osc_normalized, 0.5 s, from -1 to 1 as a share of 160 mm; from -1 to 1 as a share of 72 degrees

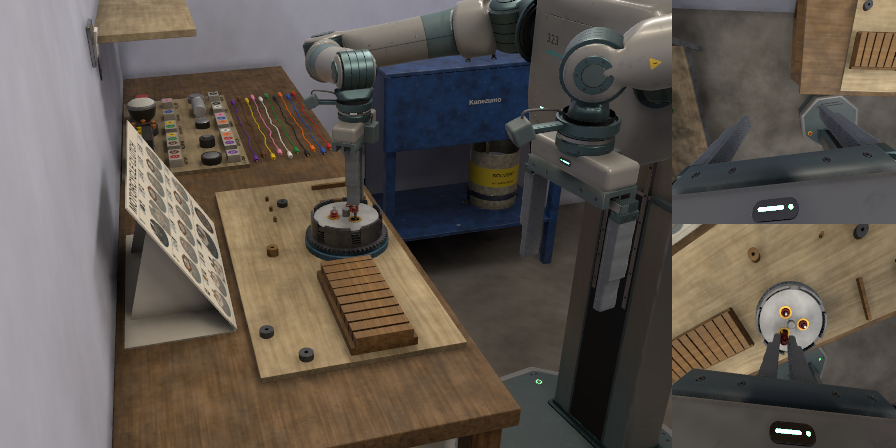R 457 -210 928, 0 0 -100, -71 -71 0, 15. L 455 391 1080, 0 0 -100, 0 -100 0, 128. Base. Camera 1021 976 1552, -36 -81 -46, -91 41 -2

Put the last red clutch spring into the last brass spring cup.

[0.002, 0.001, -0.070, 0.000, 0.000, 0.000, 1.00, 0.000, 0.000, 0.000, 0.000, 0.000, 0.000, -1.00, 0.000, 0.000, 0.000]
